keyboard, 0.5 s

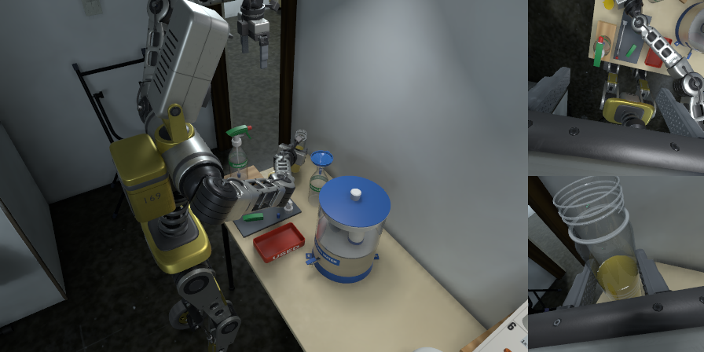R 137 1007 1260, 38 35 85, 89 10 -44, 48. L -36 533 1120, 0 100 0, 49 0 -87, 110. Base. Camera 1151, -1 68 73, 100 1 0

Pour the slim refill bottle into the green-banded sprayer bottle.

R> a6 r42 s43 i10 e16 j20 x10
